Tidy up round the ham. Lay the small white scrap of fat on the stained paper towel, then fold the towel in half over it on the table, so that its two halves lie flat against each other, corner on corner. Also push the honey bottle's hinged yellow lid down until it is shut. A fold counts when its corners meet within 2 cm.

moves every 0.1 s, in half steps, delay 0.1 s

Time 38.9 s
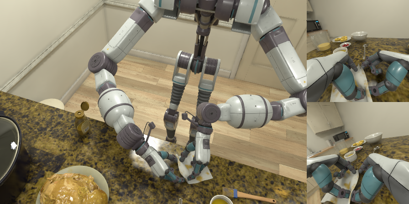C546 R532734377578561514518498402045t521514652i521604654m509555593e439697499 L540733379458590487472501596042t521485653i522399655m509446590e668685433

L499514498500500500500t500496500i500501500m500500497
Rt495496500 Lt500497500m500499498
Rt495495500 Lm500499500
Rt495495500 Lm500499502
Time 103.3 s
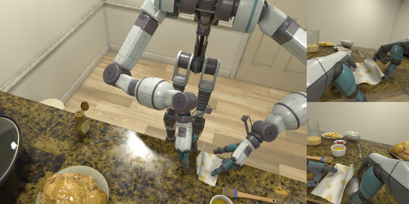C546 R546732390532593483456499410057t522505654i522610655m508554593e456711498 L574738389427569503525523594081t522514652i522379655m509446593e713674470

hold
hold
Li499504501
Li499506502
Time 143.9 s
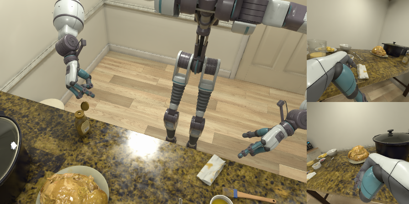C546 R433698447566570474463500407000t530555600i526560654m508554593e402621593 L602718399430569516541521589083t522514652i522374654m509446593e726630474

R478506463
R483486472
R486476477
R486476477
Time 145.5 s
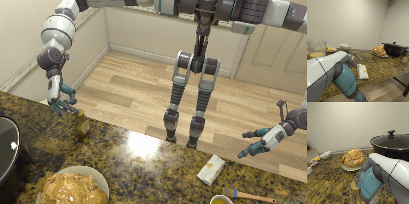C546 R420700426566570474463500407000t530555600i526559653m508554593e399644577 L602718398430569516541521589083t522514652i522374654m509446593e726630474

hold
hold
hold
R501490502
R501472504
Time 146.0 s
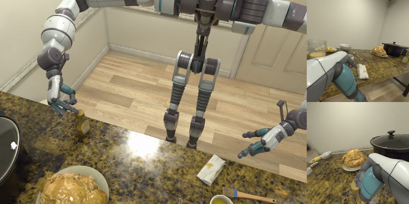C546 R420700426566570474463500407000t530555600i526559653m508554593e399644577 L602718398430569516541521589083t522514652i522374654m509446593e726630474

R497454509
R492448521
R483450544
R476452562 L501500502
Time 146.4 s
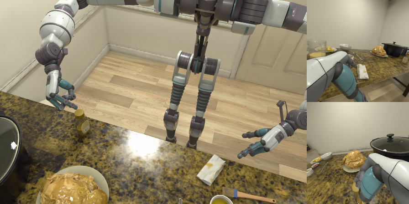C546 R419691429566571474463500407000t530555600i526559654m508554593e399637582 L601718398430569516541521589083t522514652i522374654m509446593e726630474

R470456575
R473460572500500500500
R481476546
hold
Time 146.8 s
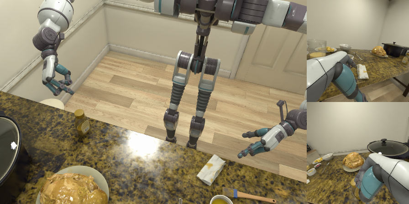C546 R414683441565571474463500407000t530555600i526559654m508554593e401623591 L602718399429569516541521589083t522514652i522374654m509446593e726630474

hold
hold
hold
hold
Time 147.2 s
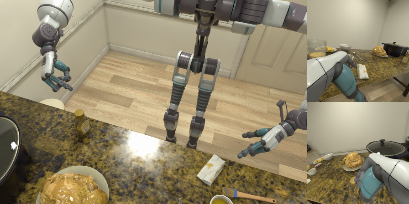C546 R413683443566571474463500407000t530555600i526559654m508554593e402620593 L601718398430569516541521589083t522514652i522374654m509446593e726630474

hold
hold
hold
Ri500501500
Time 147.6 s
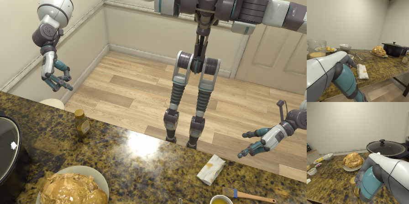C546 R413682444566571474463500407000t530555600i526559654m508554593e402621593 L602718399430569516541521589083t522514652i522374654m509446593e726630474

Rt500501508i499512503m500500506
Rt497488538i498528506m499506528
Rt493457553i500553504m498534553
Rt492436542i503552499m497562554
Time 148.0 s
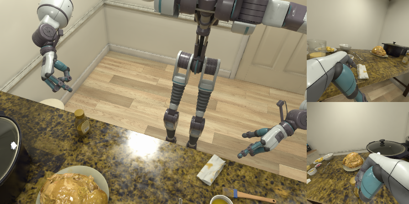C546 R413682444566571474463500407000t529555611i525571657m508554602e402621592 L601718398430569516541521589083t522514652i522374654m509446593e726630474

R500500500t495445518i505536496m499569532
Rt498469500i505522495
Rt500487497m500521499
hold
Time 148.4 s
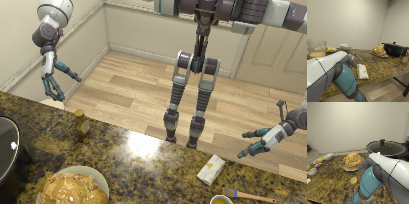C546 R413682443566571474463500407109t522492653i529620656m506624655e402620593 L601718398430569516541521589083t522514652i522374654m509446593e726630474

Rm500502500
Ri500506498
hold
hold
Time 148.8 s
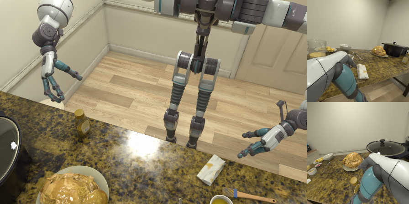C546 R413682444566571474463500407119t522487652i530625655m506630654e402620593 L602718398430569516541521589083t522514652i522374654m509446593e726630474

hold
hold
hold
hold
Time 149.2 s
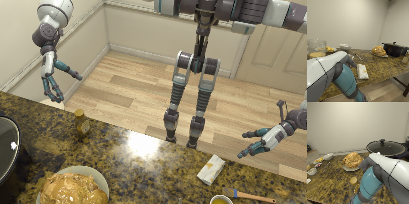C546 R413682444566571474463500407119t522486652i530627655m506630654e402620593 L602718398430569516541521589083t522514652i522374654m509446593e726630474

hold
hold
hold
hold
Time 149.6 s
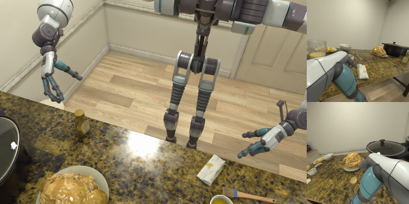C546 R413682444566571474463500407119t522486652i530627655m506630654e402620593 L601718398430569516541521589083t522514652i522374654m509446593e726630474

done
